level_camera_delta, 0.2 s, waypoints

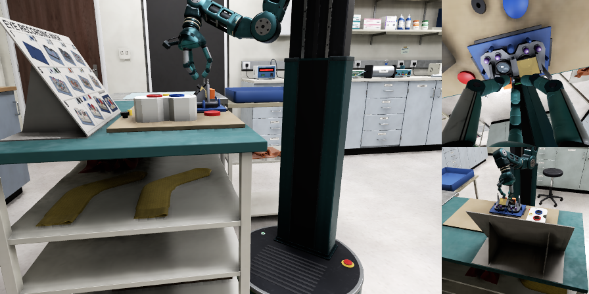R -82 18 1099, 16 98 8, 54 -16 82, 23, tips 0 -20 153, 18 10 152, -17 10 152. Base. Camera 1014, 0 26 97, 100 1 0

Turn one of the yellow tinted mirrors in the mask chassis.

R487505487507507473501i500500500m500500500 B500500500
